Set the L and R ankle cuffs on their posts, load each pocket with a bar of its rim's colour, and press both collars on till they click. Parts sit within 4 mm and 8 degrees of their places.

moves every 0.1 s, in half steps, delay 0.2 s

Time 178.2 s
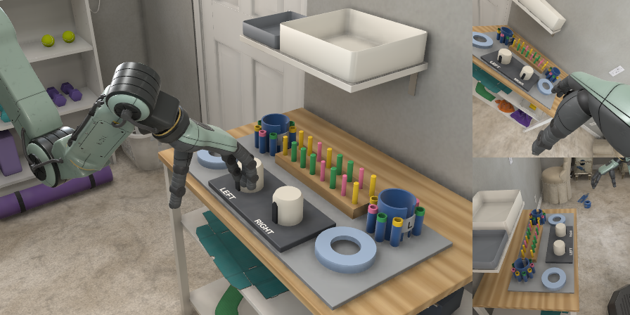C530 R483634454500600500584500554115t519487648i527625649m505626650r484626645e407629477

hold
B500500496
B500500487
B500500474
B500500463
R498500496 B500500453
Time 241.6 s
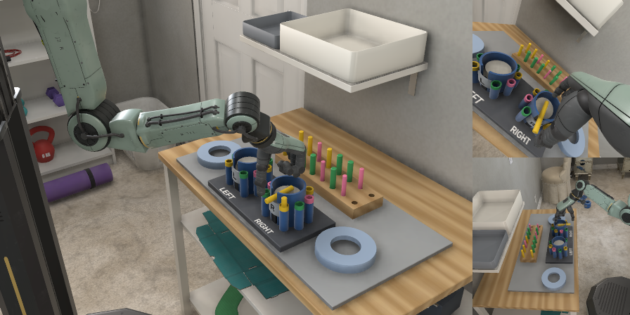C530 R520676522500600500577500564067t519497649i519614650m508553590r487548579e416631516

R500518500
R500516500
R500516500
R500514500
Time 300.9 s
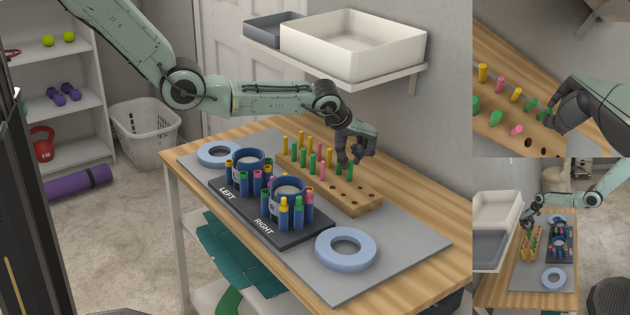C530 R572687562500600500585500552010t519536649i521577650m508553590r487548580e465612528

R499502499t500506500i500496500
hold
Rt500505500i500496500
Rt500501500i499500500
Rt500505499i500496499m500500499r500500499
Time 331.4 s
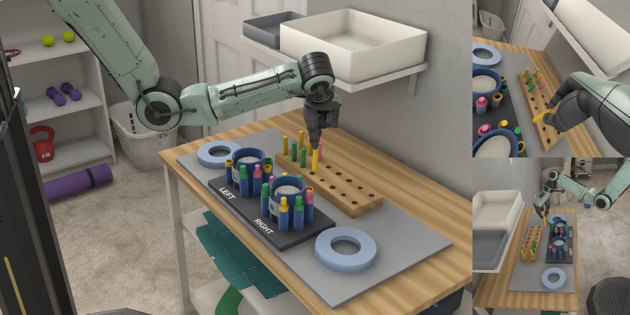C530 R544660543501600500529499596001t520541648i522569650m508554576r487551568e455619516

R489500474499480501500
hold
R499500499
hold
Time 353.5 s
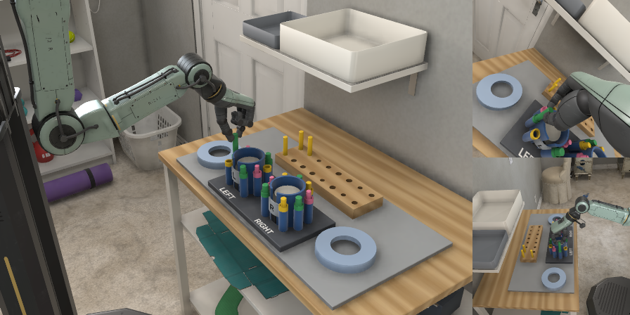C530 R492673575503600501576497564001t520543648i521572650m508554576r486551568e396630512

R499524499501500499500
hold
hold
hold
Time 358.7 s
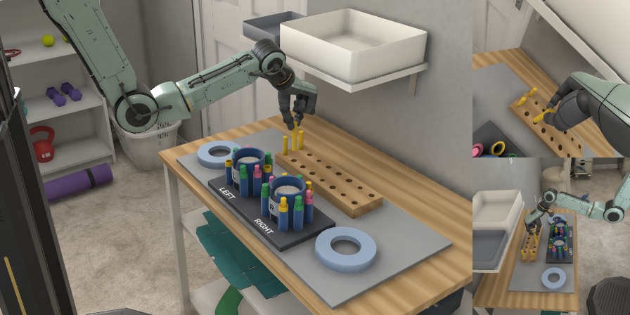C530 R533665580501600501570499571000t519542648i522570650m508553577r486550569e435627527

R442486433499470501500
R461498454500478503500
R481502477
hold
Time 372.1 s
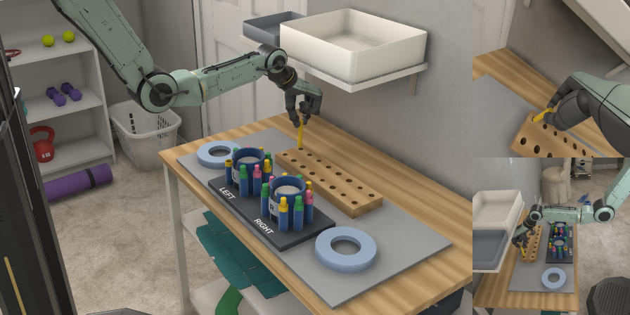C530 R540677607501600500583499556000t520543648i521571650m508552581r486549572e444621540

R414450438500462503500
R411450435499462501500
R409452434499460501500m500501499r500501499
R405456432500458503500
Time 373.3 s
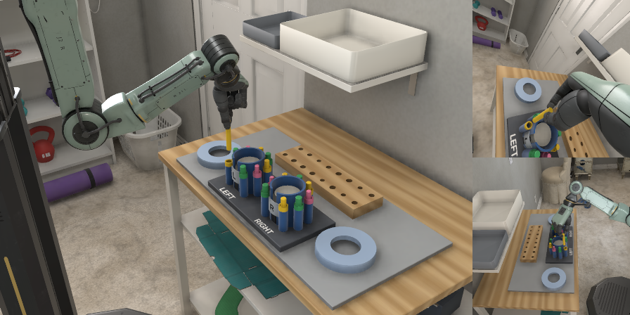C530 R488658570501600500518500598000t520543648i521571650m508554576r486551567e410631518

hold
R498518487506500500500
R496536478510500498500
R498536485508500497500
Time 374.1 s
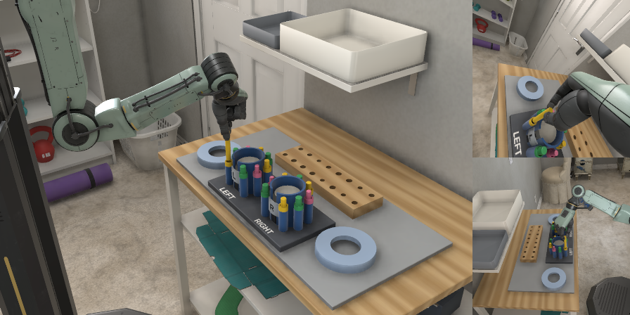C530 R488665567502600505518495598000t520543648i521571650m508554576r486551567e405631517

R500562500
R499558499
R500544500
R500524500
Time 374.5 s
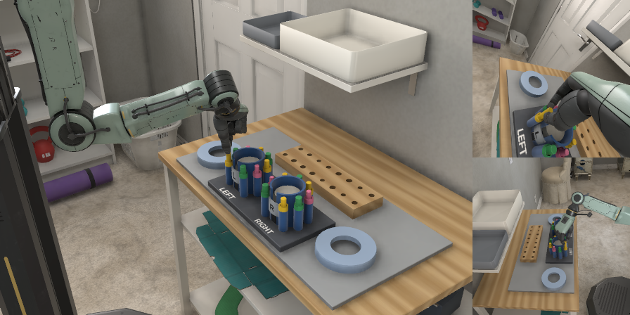C530 R488677567501600505518495598000t520543648i521571650m508554576r486551567e403631517

hold
hold
R500500500t501508498i502491497
R500502500t500503499i500497499
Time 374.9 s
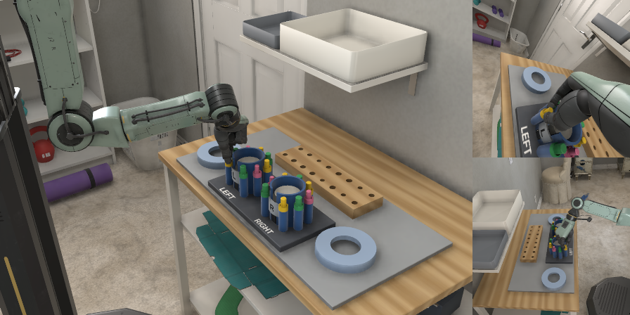C530 R488683567501600505518495598000t520543648i521571650m508554576r486551567e402631517

Rt500499500i500501500
R500498500
R500482500t500499500i500501500
R500462503500502500500t500499500
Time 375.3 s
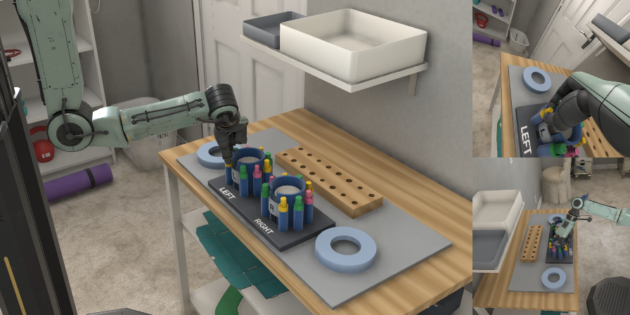C530 R488683567502600505518495598001t519542648i521572650m508554576r486551567e402631517

R497450519500514500500t500498500i499502500
R492450536500526500500m500499503r500499503
R492460536501526501500t500498500m500498505r500497507
R494472524501520501500t500498500i500501500m500499509r500497508
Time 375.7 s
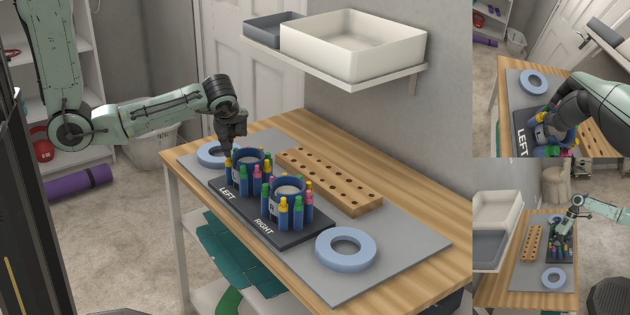C530 R488676569502600505523495597004t519540648i521573650m508554576r486551567e402631516

R498486511r500498507
Rm500501505r500500505
Rm500500503r500500504
R500500500m500500503
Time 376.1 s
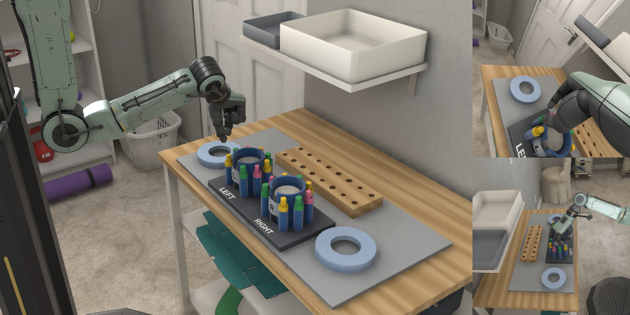C530 R486669574502600505537495593006t519538648i521575650m508552584r486548576e399631515

Ri500501500r500500501
Rt500490502i499513501m499501506r500500501
Rt498464502i499541497m498514527r499501515
Rt498441494i501560488m496554546r497529547
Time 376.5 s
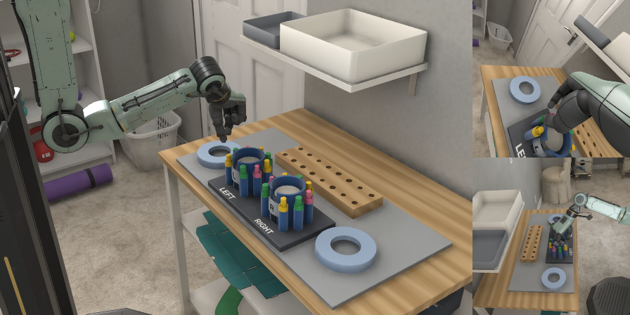C530 R486669574502600505536495593007t519538648i521576650m508552588r486548580e399631515

Rt500435480i502563476m497586535r496582550
Rt501453476i505537482m499586510r498602525
Rt501475481i506520486r500576497
Rt501491491m501522491r502529491
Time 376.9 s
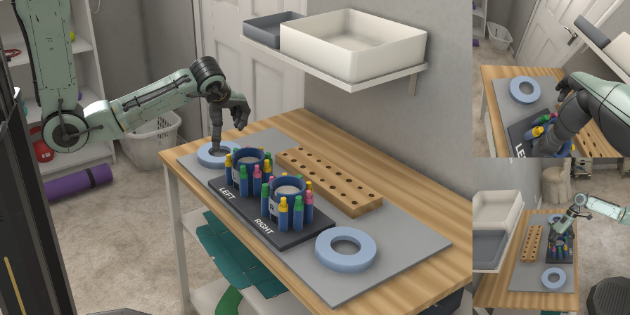C530 R486669574502600505536495593115t518472640i522643635m504619637r483599636e399631515

Rr501511493
R500502503500502500500t501502501i501499502m500500502r500501500
R495512517499504501500t500505504i500496505m500496505r500498504
R490528534499508501500t500505504i500495505r500496504
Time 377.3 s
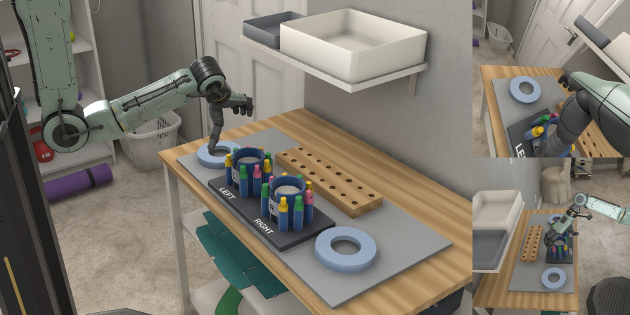C530 R487669575502600505537495593115t519457626i527655626m505655627r484653625e399631515

R486546560499512501500t500504505i500494505m500494505r500496504
R481562580499516501500t500504505i500495504m500495504r500497503
R479570592497518500500t500502501i500498501m500499500r500498502
R478572596497518500500t500500501i500499501m500499501
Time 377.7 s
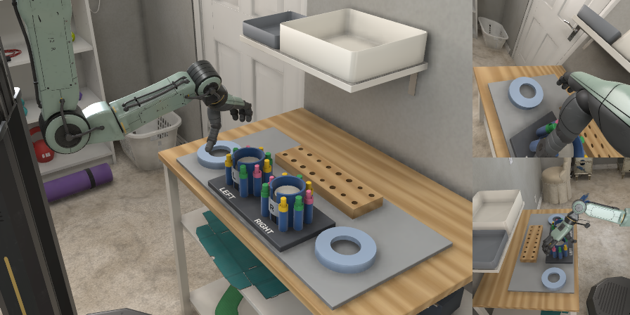C530 R484677584501600503544497590115t519462631i527649632m505649633r484649629e399631514

R478568593500518500500t500501501
R479564586500518500500t500504502i500498502m500498502
R483550566500514500500t501500500i500499501m500499501
R488532546501508499500t500501500
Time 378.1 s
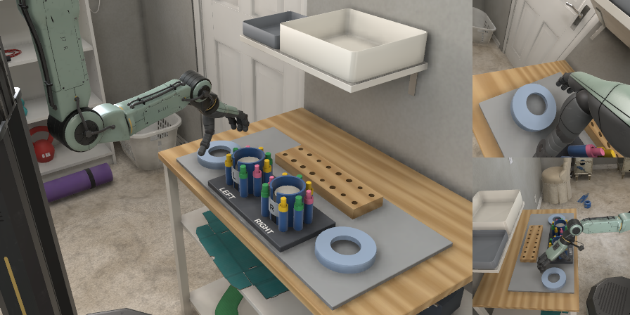C530 R479693605500600500556500583115t519464634i527647634m505647635r484647631e405631516

R494516522t500503502i500498501m500499500
Rt499499500i500501500m500501500
Ri500501500m500501500
hold
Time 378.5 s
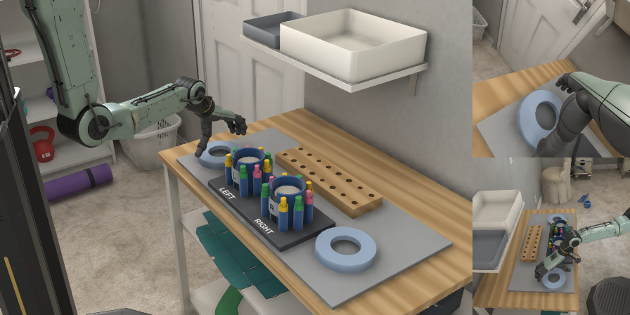C530 R477699613500600499560500580115t520467635i527645635m505646635r484647631e409631520

Rt500499500
Rm500499500
R500502500t500502501i500497502m500497502r500498502
R500516500t500503502m500498501r500497503
R500530500t500512506i500492504m500496501
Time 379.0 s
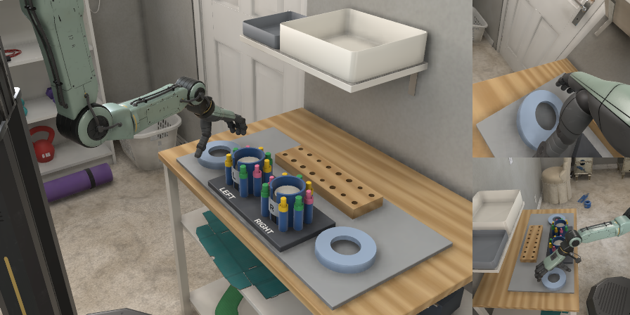C530 R477699613500600500560500580115t519465635i527647635m505647635r484647631e409631520

R500534500t500502501i500499501m500499501
R500532500t500503502i500497502m500498501r500497502
R500520500t501511505i500492503m500496502r500495504
Rt500498499i500498502m500499502r500497502
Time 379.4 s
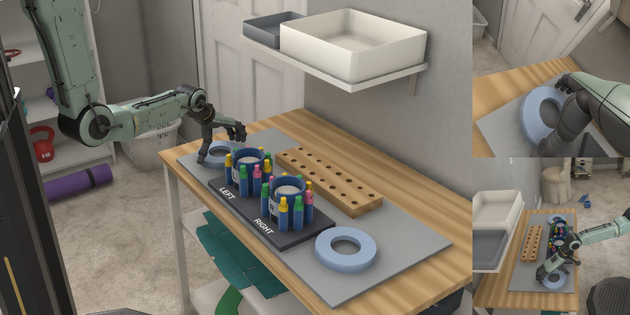C530 R478705613500600500560500580115t519472638i527642638m505644637r484644634e410631520

R500500500t500499499i500498502m500497503r500495504
Rt500493496i500505498m500498503r500494504
Rm500495504
Rm500496503r499494504
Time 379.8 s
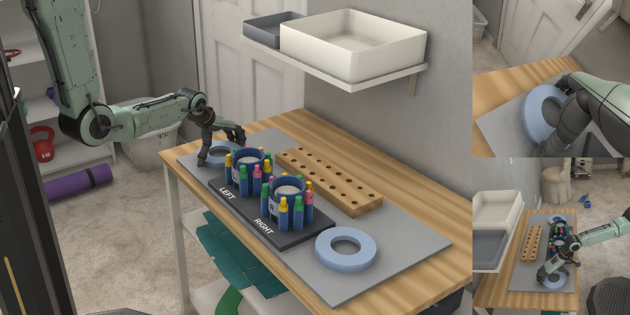C530 R477707613500600500560500580115t519472639i527638641m505641640r484639638e410631521

Rm500495504r499495503
Rm500495504r500494503
Rm500495504r500494503
Rm500494503r500495502
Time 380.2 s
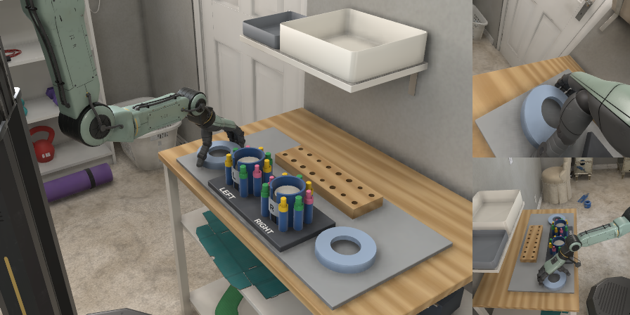C530 R478707613500600500560500580115t520470637i527642638m505636644r483632643e410631521

Rm500493503r500495501
Rm500493503r500495501
Rm500494502r500495500
Rm500493501r500494500
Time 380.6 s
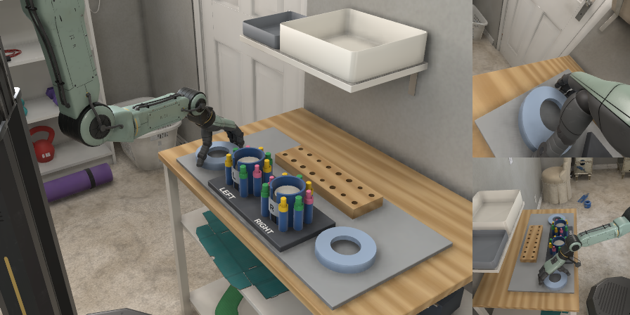C530 R478707613500600500560500580115t520470637i527642638m505630648r484625645e410631521

Rr501500500
Rt500503502i500498501m500498501r500507499
Rt500518507i500490504m500494501
Rt501532510i500482506m500488501
Rt501539510i499479506m500482501r500496501
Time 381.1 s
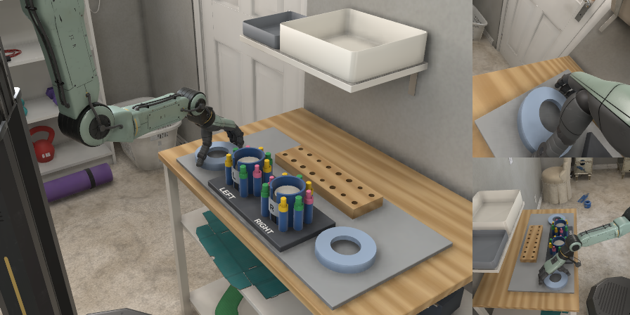C530 R478707613501600500560499580115t520469637i527642638m505627649r484624645e410631521

Rt499534508m501475502r501492502
Rt498536507i499482506m501472502
Rt497537506
Rt496537506
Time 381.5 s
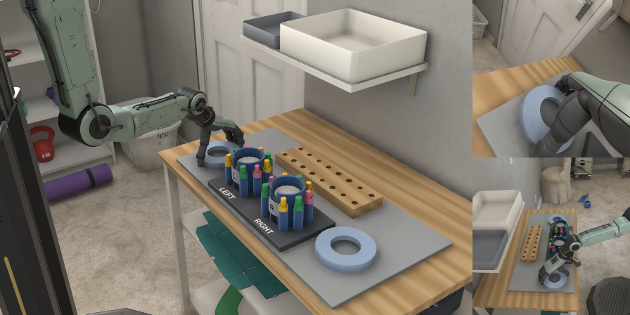C530 R477707613500600500560500580115t522478642i527632642m504631648r483627644e410631521

Rt495536506m502472502
hold
Rt493535505i499482505r501493502
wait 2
Rt492534505m503470502r502491502
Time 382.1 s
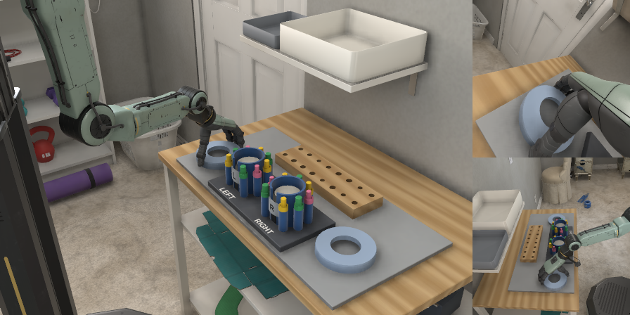C530 R477707613499600499560501580115t522478643i528632643m504632648r483628645e410631521

R500504500
R500492500
R500472497501502499500t491533505
R507438493501504499500
R512408481501506499500
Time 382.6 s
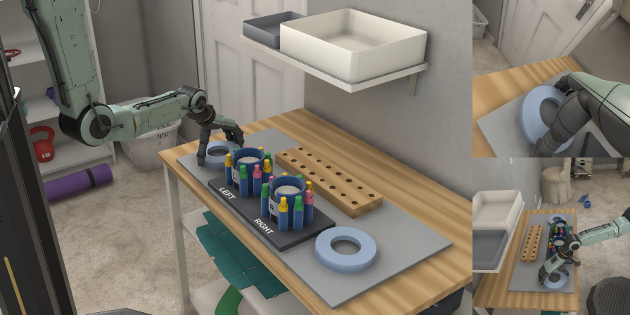C530 R477705613499600499560501580115t521478644i528632643m505632649r484628645e410631521

R521394465500510500500t493532504m502469502r501490502
R532396450500512500500
R541410432500510500500
R547430416499506501500
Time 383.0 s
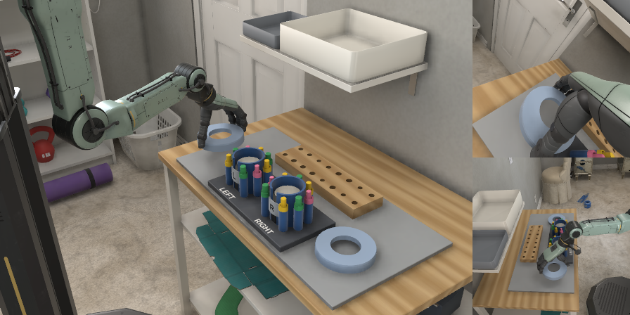C530 R481685607500600500565500576115t519478643i528632644m505632649r484628645e407631518

R550456400497506500500t494530504i497482504
R550482391499508499500
R549502393499508499500
R546512399497506500500
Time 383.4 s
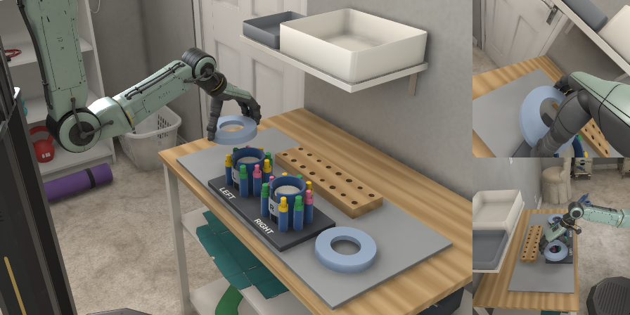C530 R491672587500600500569500572115t519478643i528632644m505632649r484628645e404631515

R534514421
R523512448499502499500t494529504m503468502
R511506473499502499500
R502502491
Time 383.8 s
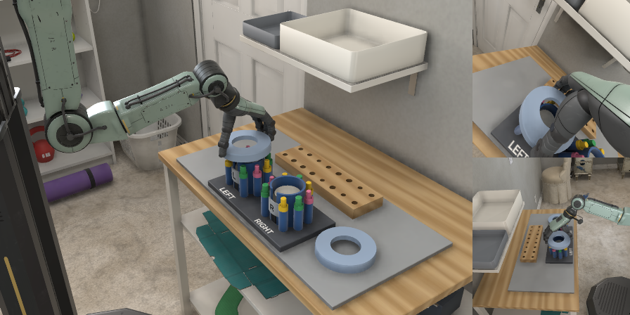C530 R499675568500600501572500570115t519478643i528632643m505632649r484628645e401631515

hold
hold
Rt495529504i497482504m502467502r502489503
hold
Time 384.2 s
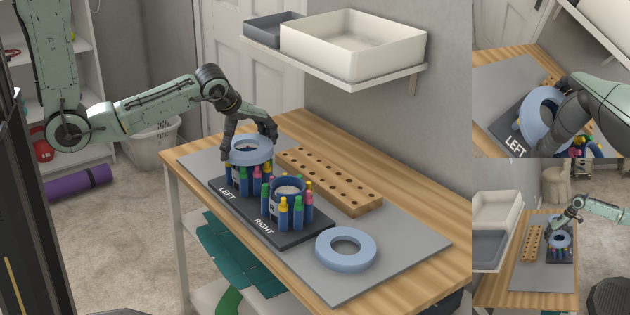C530 R500675566500600500572500569115t519478643i528632643m505632649r484628645e400631516

hold
R504506501502500504500t495529504r501488503
R507514501502500507500
R507520501
